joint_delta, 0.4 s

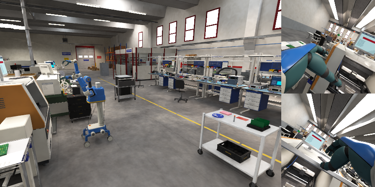R joints 146 50 -46 45 62 -89 28, 476 -157 1691, 71 17 -68, 70 -4 72, 37, tips 15 21 124, 21 72 125, 4 73 125. L joints 70 89 0 87 80 -79 83, 529 414 1476, 69 -63 -34, -70 -70 -14, 96, tips 15 12 123, 21 -106 124, 4 -106 125. Torso joints 545. Base. Camera 562 3159 1805, -46 -86 -23, -88 48 -1

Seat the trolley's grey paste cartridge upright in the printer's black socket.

R422661507816527363711499t500500500i500499500m500500500 L500500500498500500498500 B500500500
